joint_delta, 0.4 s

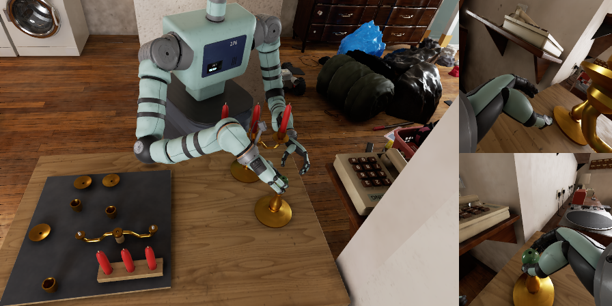R joints 39 37 -17 109 58 -82 102, 581 -146 157, 26 67 -70, 93 -37 -1, 28, tips 13 18 104, 18 58 106, 3 58 105. L joints 18 12 -32 108 -1 -45 120, 515 -3 66, 45 -84 -30, -88 -47 0, 52, tips 13 -7 105, 18 -72 105, 4 -72 105. Torso joints 257. Base. Camera 884 -623 790, -53 47 -71, 61 79 7

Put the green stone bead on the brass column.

R468486489484458550470485t501512498i500492498m500497499 Lt500500500i500500499m500500500 B500500500
